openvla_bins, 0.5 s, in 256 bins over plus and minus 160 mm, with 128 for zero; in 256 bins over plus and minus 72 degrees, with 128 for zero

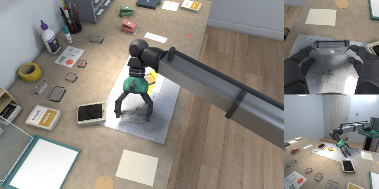R -33 78 779, -9 97 22, -99 -11 8, 96, tips 18 -56 147, 18 56 146, -18 56 147, -18 -56 147. Camera 714, 0 -58 -82

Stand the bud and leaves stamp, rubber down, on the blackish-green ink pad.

128 128 128 128 128 128 137 128 139 128 128 117 128 128 118 128 128 139 128
